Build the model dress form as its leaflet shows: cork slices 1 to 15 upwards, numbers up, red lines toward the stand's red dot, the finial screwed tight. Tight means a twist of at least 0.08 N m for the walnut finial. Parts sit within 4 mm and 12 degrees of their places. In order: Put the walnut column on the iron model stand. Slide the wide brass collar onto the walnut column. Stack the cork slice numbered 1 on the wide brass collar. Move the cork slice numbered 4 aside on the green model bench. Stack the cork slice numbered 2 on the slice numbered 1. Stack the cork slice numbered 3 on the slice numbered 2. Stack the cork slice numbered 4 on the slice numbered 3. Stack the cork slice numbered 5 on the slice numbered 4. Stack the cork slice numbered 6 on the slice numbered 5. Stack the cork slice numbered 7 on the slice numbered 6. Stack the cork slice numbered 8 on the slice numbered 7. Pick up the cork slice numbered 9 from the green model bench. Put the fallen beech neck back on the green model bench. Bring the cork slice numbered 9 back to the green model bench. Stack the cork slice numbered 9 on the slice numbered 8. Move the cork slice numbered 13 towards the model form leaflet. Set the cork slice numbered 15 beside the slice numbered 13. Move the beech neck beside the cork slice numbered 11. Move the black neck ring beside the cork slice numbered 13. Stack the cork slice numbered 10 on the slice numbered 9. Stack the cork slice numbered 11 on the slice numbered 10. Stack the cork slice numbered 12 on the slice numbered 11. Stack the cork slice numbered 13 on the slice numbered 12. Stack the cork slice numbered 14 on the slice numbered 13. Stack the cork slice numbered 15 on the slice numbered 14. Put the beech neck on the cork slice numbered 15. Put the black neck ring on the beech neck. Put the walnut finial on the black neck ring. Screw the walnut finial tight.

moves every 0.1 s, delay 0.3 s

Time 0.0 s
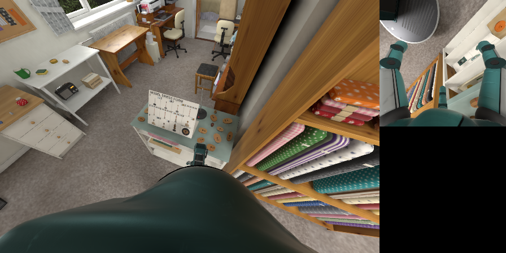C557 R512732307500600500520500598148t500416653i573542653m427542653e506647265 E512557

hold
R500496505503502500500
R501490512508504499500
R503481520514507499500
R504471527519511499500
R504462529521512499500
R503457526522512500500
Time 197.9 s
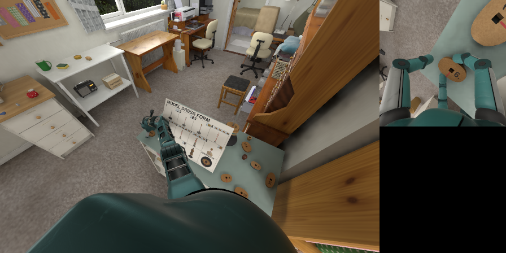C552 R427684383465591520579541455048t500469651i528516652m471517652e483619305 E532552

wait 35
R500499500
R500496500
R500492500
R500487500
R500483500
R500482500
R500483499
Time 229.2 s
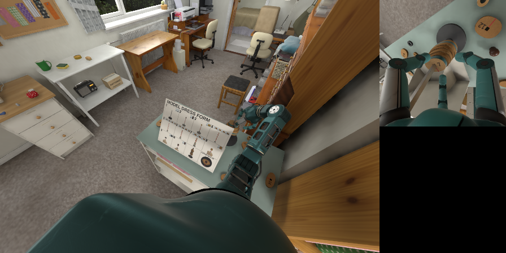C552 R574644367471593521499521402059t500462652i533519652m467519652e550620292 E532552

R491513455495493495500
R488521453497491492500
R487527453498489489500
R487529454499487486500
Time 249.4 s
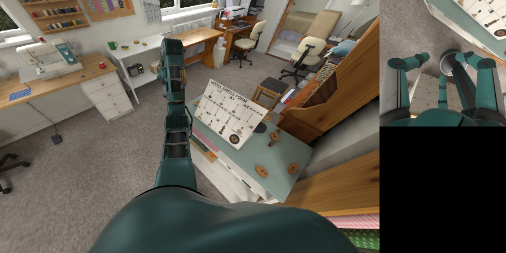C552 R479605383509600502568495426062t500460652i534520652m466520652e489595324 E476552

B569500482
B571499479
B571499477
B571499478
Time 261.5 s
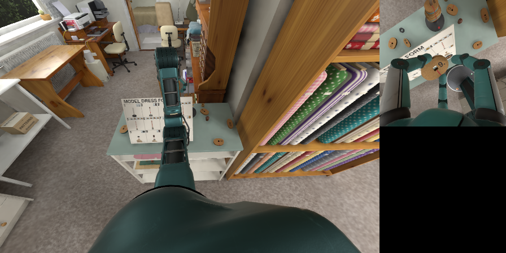C552 R483599382518594528556513418049t500465652i525515651m470517652e486604320 E476552

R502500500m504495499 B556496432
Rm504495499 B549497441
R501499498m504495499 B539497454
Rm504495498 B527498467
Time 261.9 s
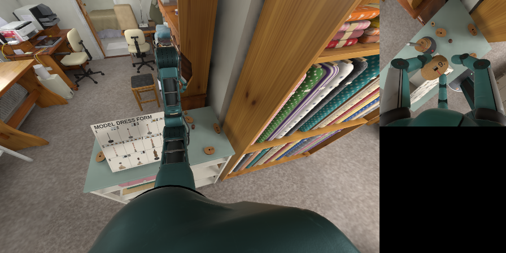C552 R483599382518595527556513418049t500465652i525515651m470517652e487604319 E476552

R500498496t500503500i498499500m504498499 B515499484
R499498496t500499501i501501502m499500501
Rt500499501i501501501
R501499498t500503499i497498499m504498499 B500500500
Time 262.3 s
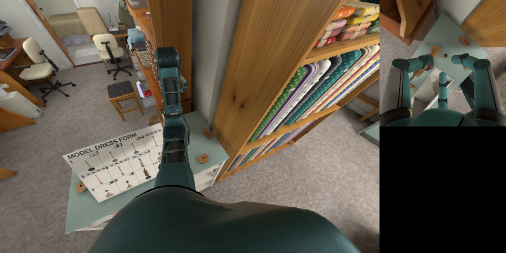C552 R483600382518595527556513418043t500469651i525515651m475515651e487604318 E476552

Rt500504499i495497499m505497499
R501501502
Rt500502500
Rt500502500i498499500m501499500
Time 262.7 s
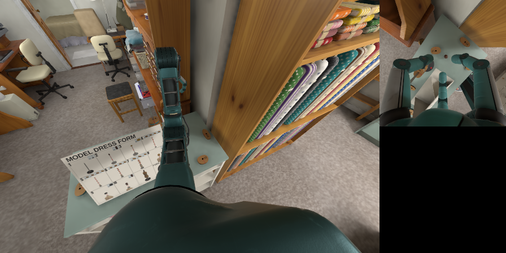C552 R483599382518594528556513418042t500470652i525514651m475514652e486604320 E476552

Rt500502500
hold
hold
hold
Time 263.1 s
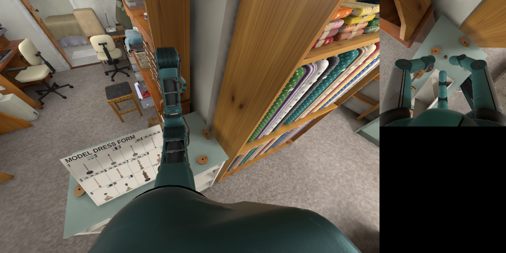C552 R483599382518595527556513418033t500474651i521512651m479512651e486604319 E476552

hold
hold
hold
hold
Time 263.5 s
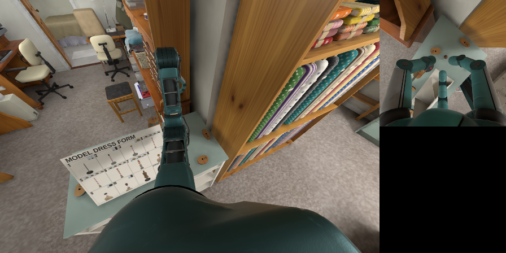C552 R483599382518595527556513418031t500475651i520511651m480512651e486604319 E476552

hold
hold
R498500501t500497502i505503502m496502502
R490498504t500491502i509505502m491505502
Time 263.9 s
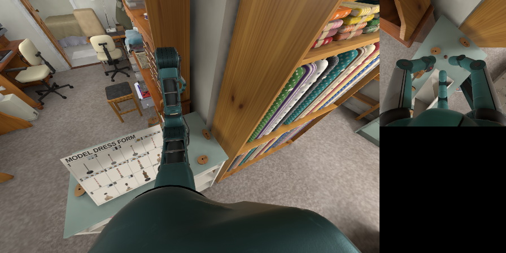C552 R483599382518595527556513418031t500475651i520511651m480512651e486604319 E476552

R479496509499500501500t500487501i513508501m487508501
R465495515499501502500t500484500i515509500m485509500
R454494518499501502500t500488500i512507500m488507500
R448494517
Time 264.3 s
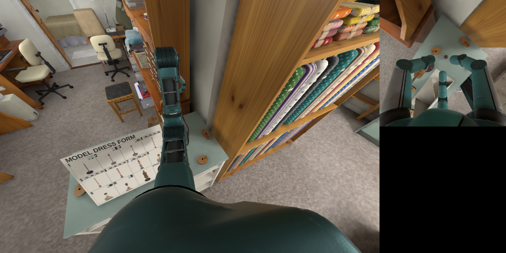C552 R481599383518595527556513418039t500471653i524514652m476514652e485604319 E476552

R447493514500500501500
R447493510
R447493507
R446494504501499499500
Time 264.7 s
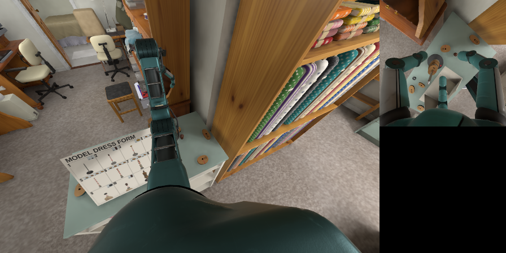C552 R464597389516595525555513417073t500455653i539522653m461522652e475596321 E476552

R447494501
R455495499501498499500
R466496498
R479497498502499500500
